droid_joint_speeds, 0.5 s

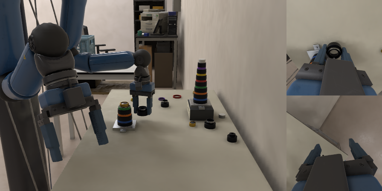R joints 30 -8 132 0 -100 0, 395 -397 208, 37 -21 -91, -50 -87 0, 94. L joints 7 -20 117 0 -96 82, 306 246 48, 0 0 -100, 100 -2 0, 49. Torso joints 760. Base. Camera 690 -861 480, -31 90 -30, 95 32 -1

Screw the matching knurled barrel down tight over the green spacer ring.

[0.00, 0.00, 0.01, 0.00, 0.00, 0.00, 0.00, -0.04, -0.01, 0.20, 0.00, -0.19, 0.54, 0.56, 0.000, -0.001, 0.001, 0.001]
